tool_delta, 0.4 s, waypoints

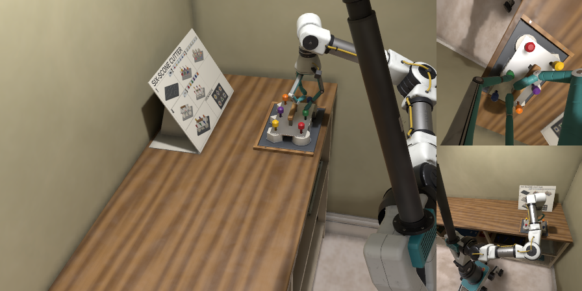R 230 978 1524, 0 100 1, -97 0 26, 9, tips 0 1 199, 14 8 146, -13 8 146. Base. Camera 1074, -4 59 81, 100 7 0

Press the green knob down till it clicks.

R500501516500500500499t500498501i500500500m500500500 B500500500
